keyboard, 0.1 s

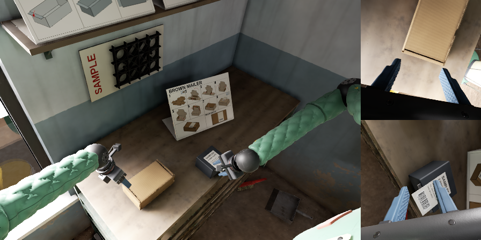R 237 888 615, -33 86 40, -49 -51 70, 44. L -180 869 523, 31 94 14, 78 -17 -60, 70. Base. Camera 1026, 5 69 72, 100 -7 0

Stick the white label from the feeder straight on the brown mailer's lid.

R> d20 f1 w2 i2 q2 j1 L> a3 r1 w2 k1
